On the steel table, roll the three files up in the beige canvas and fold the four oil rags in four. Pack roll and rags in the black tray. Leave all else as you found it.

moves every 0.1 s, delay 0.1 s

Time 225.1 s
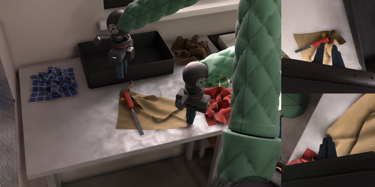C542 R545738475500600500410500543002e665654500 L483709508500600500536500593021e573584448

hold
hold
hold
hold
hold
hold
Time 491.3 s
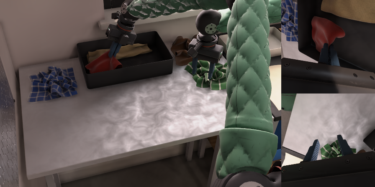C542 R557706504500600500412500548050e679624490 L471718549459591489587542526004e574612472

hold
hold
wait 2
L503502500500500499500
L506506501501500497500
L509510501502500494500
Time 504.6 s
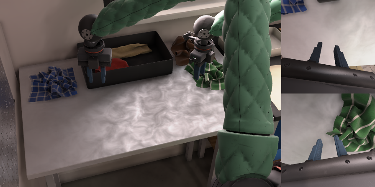C542 R558725525500600500563500578033e667617485 L461706495500600500600500494033e564587453

R502520502501513499500
R501520501501511499500
R502517500501507500500e488512505
R502513499500503500500e491511505
R501509499e493512505
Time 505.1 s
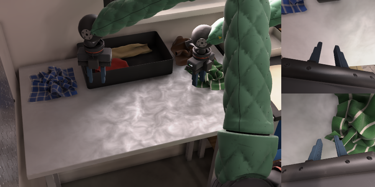C542 R559735526501600501576498565033e663619486 L461706496500600500600500494033e564587453

R501504499e495512505
Re497510505
hold
hold
hold
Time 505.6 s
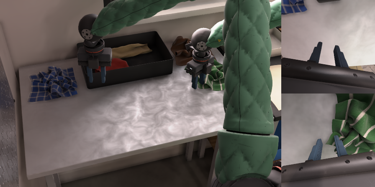C542 R559737526502600501576498565033e662620486 L461706496500600500600500494033e564587453

R501502499501500500500
R502504499
R502503498
hold
R501501499500500500500
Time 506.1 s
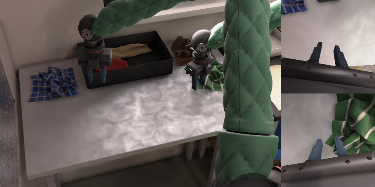C542 R559738526502600502576497565033e662620486 L461706495500600500600500494033e564587453

hold
hold
R501500499
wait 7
R501500499500500500493
R502500500
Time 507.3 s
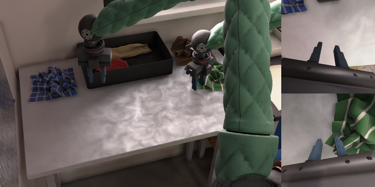C542 R559738526502600503576497565033e661619486 L461706496500600500600500494033e564587453

R503500501
R503500501499500501493
R503500501
R503500501500500500493
R503500501
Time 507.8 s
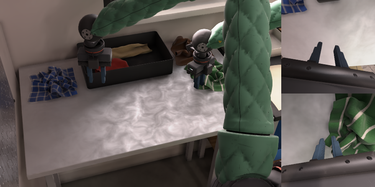C542 R560738527502600502576497565012e662620486 L462706496500600500600500494033e564587453

R503500500500500500496
R504500501
R504500501500500501497
hold
hold
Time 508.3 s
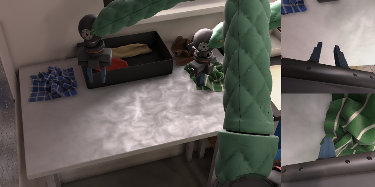C542 R561738528502600503576497565000e663620486 L461706496500600500600500494033e564587453

hold
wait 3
Re501516508
Re509526514
Re514534518 L501498499
Re515538519
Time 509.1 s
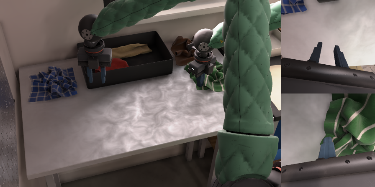C542 R561738528502600503575497566000e668626490 L461706495500600500600500494033e564587453

Re514538518
Re513541518
Re513541516
Re516552519
Re514549516
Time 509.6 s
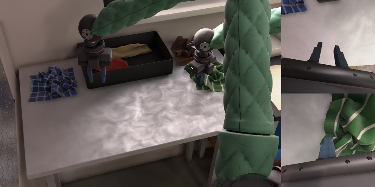C542 R561738528502600502575497566000e677642497 L461706495500600500600500494033e564587453

Re509542512
Re507544511
Re506545510
Re504546509
Re504544507
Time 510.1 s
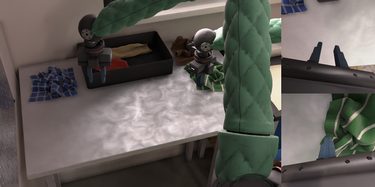C542 R561738528502600502575497566000e682661502 L461706495500600500600500494033e564587453

Re501545506
R499500498e499539504 L500498498
R493501495e489527503 L497499496500498500500
R485501492 L493499494500496500500
R477501488 L489500492500495500500
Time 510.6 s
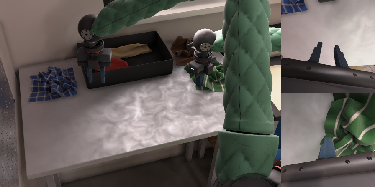C542 R559738527502600502575497566000e681674503 L460706495500600500600500496033e562587454

R472501485 L487501490500494500500
R470501484499501500500 L487500489500494500500
R470501484 L487500489500493500500
R471501484 L488500490500493500500
R470501483500500500500 L488500489500493500500
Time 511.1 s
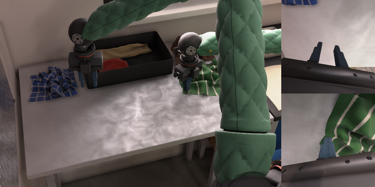C542 R543738520502600502576497565000e666675503 L453707490500600500600500508033e557588455

R471501483 L489499489500494500500
R470501483 L490499489500494500500
R471501483 L492500490500494500500
R471501483 L494500492500495500500e492509505
R470501483 L496499494500496500500e493509504
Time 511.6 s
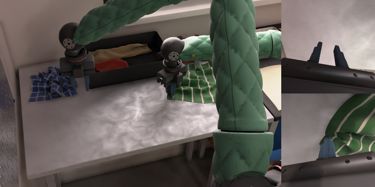C542 R527738511502600502576497565000e650675500 L447708485501600500598499519033e553589456

R470501483 L498498495500497500500
R470501483 L498498496500498500500
R470501482 L498499496500498501500
R470501482 L498499496500498501500
R471501483 L499498496500498500500
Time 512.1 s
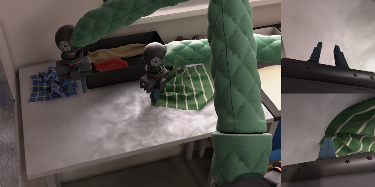C542 R511738503503600502576497565000e634676496 L445709483500600500597500524033e552590455

R471501483 L499498496500498500500
R470501483 L499498496500498500500
R474501485 L499499497500498500500
R479501487 L499499497
R485501490 L499498498500499500500
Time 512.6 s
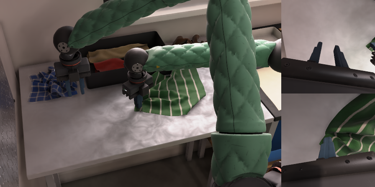C542 R496738495503600502576497565000e620676490 L444709481500600500596500527033e552590456

R490501493 L500498498
R495501496
hold
hold
hold
R502501493
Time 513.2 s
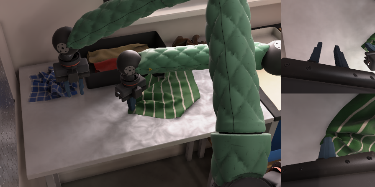C542 R492738493502600502576497565000e617676488 L443709481500600500596500528033e551590456

R504501486
R506501478
R508500474
R508500472
R508500471
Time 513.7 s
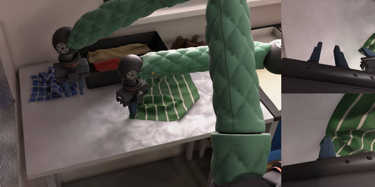C542 R494738484502600502576497565000e619676489 L443709481500600500596500528033e551590456

R507500471
R507500471
R507500475
R507500477
R506500483
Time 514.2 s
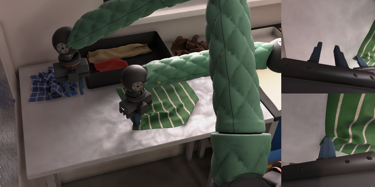C542 R497738470502600502576497565000e620675490 L443709481500600500596500528033e551590456

R504500488
R503500493
L501498499
hold
hold
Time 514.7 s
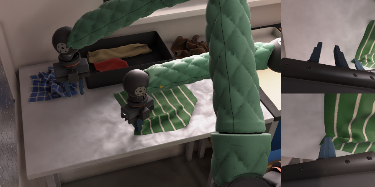C542 R498738466502600502576497565000e620675490 L443709481500600500596500528033e551590456

R502496499500500500533 L503498500500495500500
R502491500499500500500 L505499502500490500500
R502486501499500501500 L507500505500486501500
R503483501499500501500 L508500506500483501500
R504484502499500501500 L510500507501481500500
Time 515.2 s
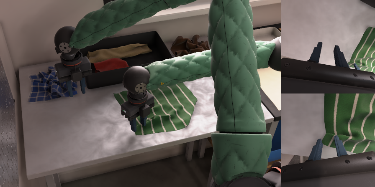C542 R498734467501600501576499565033e621673490 L445709483500600500589500546033e556594459

R504486503499499501500 L510501507501481500500
R505489505 L509501507500480500500
R507491508500498500500 L509501508500480500500
R514490517500497500500 L510502509500482500500
R520487527500496501500 L510501509500482501500e507518514
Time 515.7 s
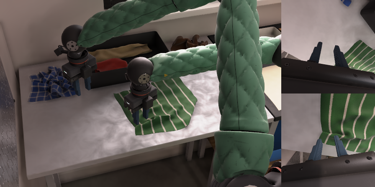C542 R502728472501600500574500567033e626671492 L450711488500600500567500575033e564601465

R524486532500495501500 L510501508500483501500
R526486533500494500500 L510501508500483500500
R526486534500494499500 L509501508500482500500
R524486532500495500500 L509501508500482500500
R519488526500496500500 L510502509501482500500
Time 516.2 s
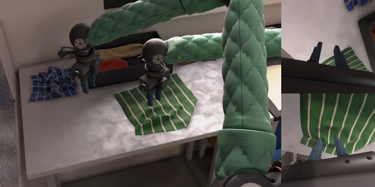C542 R515722489500600499567500574033e641668497 L455712493499600500539500592033e570608470

R515491519500497500500 L510502509500482500500
R511494514500497500500 L510502509500481500500
R509496511 L510502509500481500500
R509496511501498500500 L511503509500480500500e507518510
R509496511501498500500 L511502509501480500500
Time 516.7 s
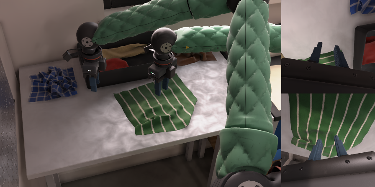C542 R520719498500600500563500577033e647667499 L460715498500600500504500600033e577615473

R509497510500498500500 L510502508501481500500
R509498510500498500500 L510503508500481500500
R509499511500498500500 L511504509500481500500
R509499511500498500500 L511504508500481500500
R509499510500498500500 L510505508500481500500e503513506
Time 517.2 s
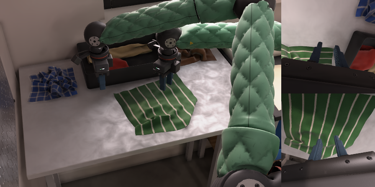C542 R525719504500600500560500580033e651667500 L465717503500600500468500595033e583622476

R509499511500498500500 L510504508500481500500e497500500
R511500513500498500500 L510504508500481500500e498502501
R513502517501497500500 L511504508501481500500
R516504522501496500500 L512506508500481500500
R518504525500495500500 L511505508500481500500e501510505
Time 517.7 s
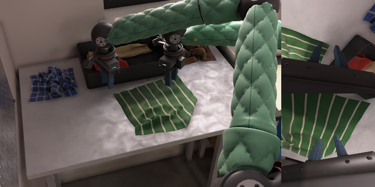C542 R531720513500600500556500583033e656669501 L470721508500600500437500578033e586623476

R519504526500495500500 L511505509500481500500e496500501
R518504525500496500500 L510504507500481500500e494495499
R516504521500496500500 L509504506500483500500e494497500
R514503519500497500500 L508503505501486500500e496502502
R511501514500497500500 L506502504501490500500e497505504
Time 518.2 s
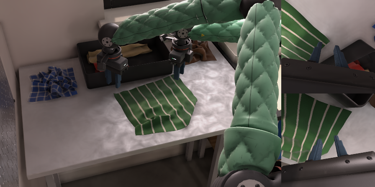C542 R539723526500600500549500587033e663671502 L475724512500600500416500554033e586620474

R508501510 L505501503500492500500e495504503
R505500505 Le495504503
R502499501 L502498499500499500500
hold
hold
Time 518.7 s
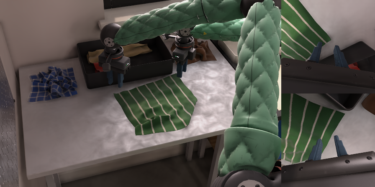C542 R541724529501600499548500588033e665671502 L476725514500600500412500548033e586619474

R500501503 L501500499500499500500
R499503509500502501500 L501502499
R497506514500503501500 L501504499500498500500
R496508517500503501500 L501504498500497499500
R496509519500504501500 L501504498500497499500
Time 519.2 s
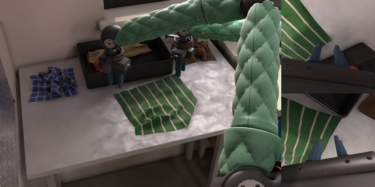C542 R540727535500600499551501586033e662673502 L476727513500600500411500545033e586620474

R496508519499504501500 L501505498500497499500
R497509518499503501500 L502508498500496499500
R497510517500503501500 L502511498500495499500
R498511512 L502514498499496500500
R499511505500501500500 L501514498499498500500
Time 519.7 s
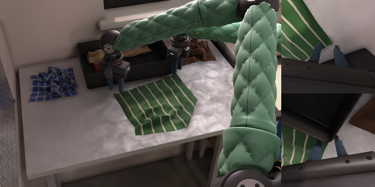C542 R538733544498600498556503583033e658677502 L476733513502600499408502538033e585623477

R501510501500501500500 L501511499500499500500e491510507
R501506500 L501507499e491508506
R501502499 Le495509506
R501500499
L501498499
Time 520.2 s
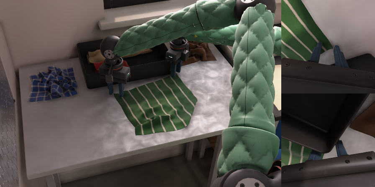C542 R538737545498600498556503583033e657679502 L476737513502600499407502537033e584624477

hold
R501499499 L501499499
R501501499 L501501499
R501504499 L501504499
R501503499
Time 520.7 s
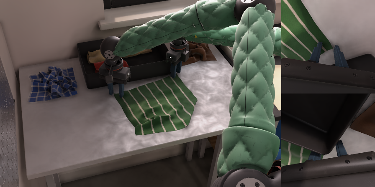C542 R538738545498600498556503582033e657680502 L476738513502600499407502537033e583625478

hold
hold
L501499499
R501499499
R501500499 L501501499
R501501499
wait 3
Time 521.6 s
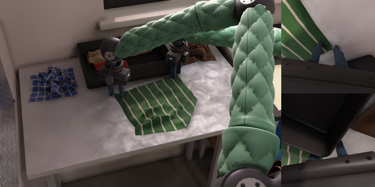C542 R538739545498600498556503582033e657680502 L476739513502600499407503537033e583626478

hold
R501501498501500500493 L502501499500500500493
R500501497 L503501499
R500501497 L504501498
R500501497500500499493 L504501498500500500493
R499501496 L504501498
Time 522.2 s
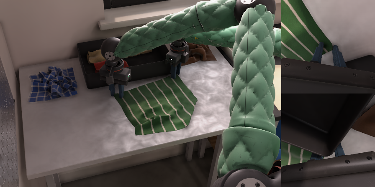C542 R537739544498600498557503582019e657680502 L478739512503600499407503537019e584626478

R499501497500500500493 L503501498500500500493
R499501496 L504501498
R500501497500500500495 L504501498500500500495
R500501497 L504500498
R500501497500500500497 L503501497500500501497
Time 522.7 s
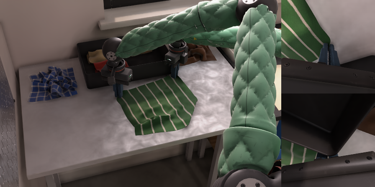C542 R536739543498600498557503582005e656680502 L479739512503600499407503537005e585625478

hold
hold
R501501498
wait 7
R501496497501496499500 L501495497501502500500
R501489495501491499500 L502489495501506501500
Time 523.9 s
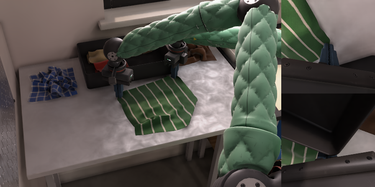C542 R536739543498600498556503583002e656680502 L479739512502600499407503538002e586625477

R501480492501487499500 L501480493501510501500
R501473490502484499500 L501473491501512502500e495480490
R498468485502484500500 L497467487501513501500e486468485
R494465479501484501500 L492464483500514501500e485471485
R491464475500486501500 L489464481500514500500e488478489
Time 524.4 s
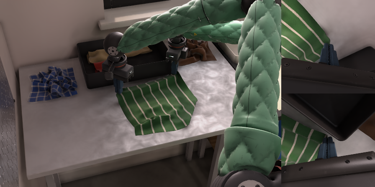C542 R535727537499600501533500594002e657672501 L478727507501600501417500555002e584610469

R491464475499487501500 L489466481500513500500e490483490
R491464475499487501500 L489465481500513501500e490483490
R491466475500487502500 L490466480499513501500e491485490
R491464474500487502500 L489464479499513500500
R491465474500488502500 L489464479500513500500
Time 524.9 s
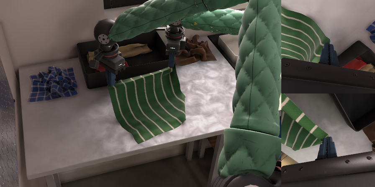C542 R529708524497600500509500600002e654664500 L472709497500600500433500574002e580597460

R490465472500489502500 L488464478500513500500
R491466471500489502500 L488465475500512500500e489483486
R492467470499490502500 L488466473500511501500e488482485
R492469469499492502500 L488468471500510501500
R492471467500493502500 L489469470500508501500
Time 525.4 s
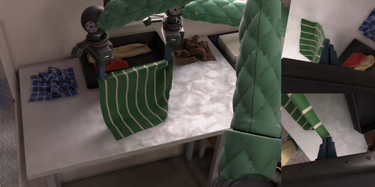C542 R523691509493600498490501599002e651656498 L465691485500600501451500587002e577584448

R492474466500494502500 L490471469500507500500
R492474463499495503500 L489472467499506500500e489487486
R492476464499497503500 L489475466499504500500
R492477463499497503500 L490476466500503501500
R492477462499497503500 L491477467500504501500
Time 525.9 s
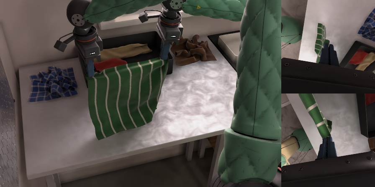C542 R518678491488599497481501598002e647650495 L459677468501600501460500592002e574575438

R493476461499497504500 L491478467e491491489
R493477462500497504500 L491478468499503500500e492495495
R493477462499498503500 L491478468500503500500e493497497
R492477463499498503500 L491478468500503500500e492495494
R492477462499497503500 L491478467500504500500e491492489
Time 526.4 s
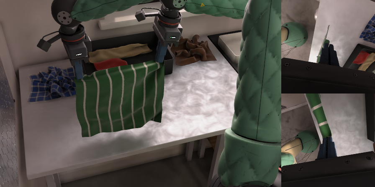C542 R513666471482598495476501597002e642644492 L453666451501600501466499594002e572569429

R493478461500497503500 L492478466e491492487
R496482459499498503500 L494481462499503501500e492491486
R500486458499498502500 L498486460499503501500e495492486
R506495458 L505493459e498493487
R510503460500499501500 L510502460500501500500
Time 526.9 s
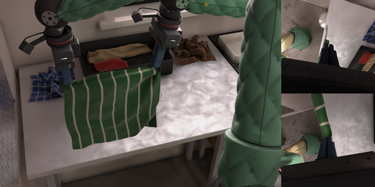C542 R510657450478597494472500596002e637639489 L450657431500600501471500596002e571563418

R510512469 L509512469
R507519480 L506519480
R503521492 L503520491
R502516498 L501515498e491503507
R502507499 L501507499e493502505
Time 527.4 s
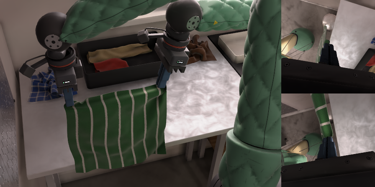C542 R513666438477597493471500596002e637643490 L453666420501600500471500596002e569562417

L502501498
hold
hold
hold
hold
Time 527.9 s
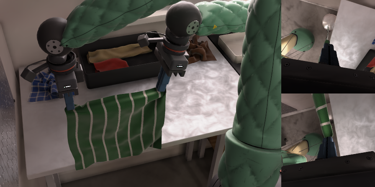C542 R513667438477597493471500596002e638643490 L453667420501600500471500596002e569562416

hold
hold
hold
hold
hold
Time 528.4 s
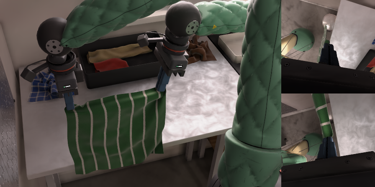C542 R513667438477597493471500596002e638643490 L453667420501600500471500596002e569562416

hold
hold
hold
hold
hold
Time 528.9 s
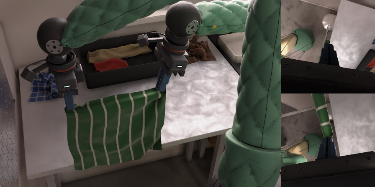C542 R513667438477597493471500596002e638643490 L453667420501600500471500596002e569562416

hold
hold
hold
hold
hold
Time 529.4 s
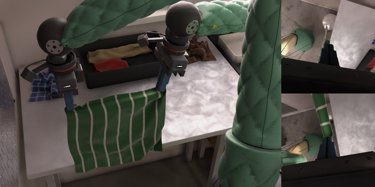C542 R513667438477597493471500596002e638643490 L453667420501600500471500596002e569562416

hold
hold
hold
hold
hold
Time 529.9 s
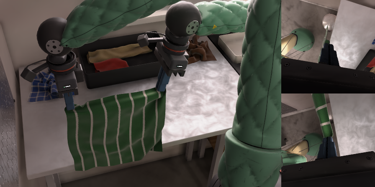C542 R513667438477597493471500596002e638643490 L453667420501600500471500596002e569562416

hold
hold
hold
hold
hold
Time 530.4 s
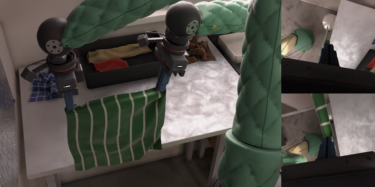C542 R513667438477597493471500596002e638643490 L453667420501600500471500596002e569562416

hold
hold
hold
R502500499 L501499498
R502505497 L502504497
